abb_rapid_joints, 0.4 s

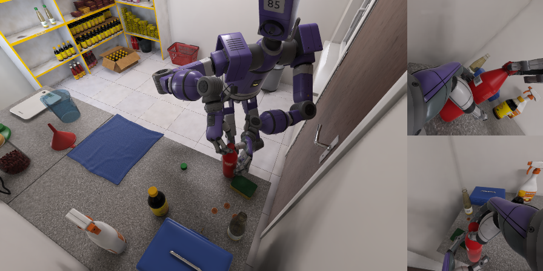R joints 11 80 37 129 67 -74 90, 471 -346 1078, 35 47 -81, 73 -68 -8, 20, tips 15 29 124, 24 64 125, 5 65 125, -10 42 56. L joints 78 -7 -86 86 -27 -50 162, 467 -335 972, 19 -97 -14, -98 -19 0, 86, tips 15 4 124, 21 -97 126, 4 -97 125, -12 -98 122. Torso joints 409. Camera 841 -563 1632, -62 20 -76, 30 95 0
T_ROB_R: MoveAbsJ [10.5,79.8,37.3,128.6,67.4,-73.7,90.0], vmax, fine, tool0;
T_ROB_R: g_MoveTo 19.8;
T_ROB_R: Set_thumb [15.3,29.2,124.0];
T_ROB_R: Set_index [23.6,63.6,125.3];
T_ROB_R: Set_middle [5.1,64.5,124.8];
T_ROB_R: Set_ring [-10.1,42.2,55.7];
T_ROB_L: MoveAbsJ [77.7,-7.2,-85.7,86.4,-27.4,-49.8,162.1], vmax, fine, tool0;
T_ROB_L: g_MoveTo 86.0;
T_ROB_L: Set_thumb [14.6,3.8,124.4];
T_ROB_L: Set_index [20.7,-97.2,125.7];
T_ROB_L: Set_middle [3.8,-97.1,125.0];
T_ROB_L: Set_ring [-12.3,-97.9,121.7];
Set_torso [409.0];

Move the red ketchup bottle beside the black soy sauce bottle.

T_ROB_R: MoveAbsJ [13.2,80.7,41.2,125.8,71.5,-78.3,87.8], vmax, fine, tool0;
T_ROB_R: g_MoveTo 4.8;
T_ROB_R: Set_thumb [19.1,61.0,110.5];
T_ROB_R: Set_index [21.7,48.1,120.1];
T_ROB_R: Set_middle [5.2,49.8,118.8];
T_ROB_R: Set_ring [-10.1,41.8,56.4];
T_ROB_L: MoveAbsJ [77.0,-2.0,-81.8,102.0,-22.6,-60.2,153.4], vmax, fine, tool0;
T_ROB_L: g_MoveTo 86.3;
T_ROB_L: Set_thumb [14.6,4.3,124.3];
T_ROB_L: Set_index [20.7,-97.5,125.6];
T_ROB_L: Set_middle [3.9,-97.4,124.9];
T_ROB_L: Set_ring [-12.2,-98.1,121.7];
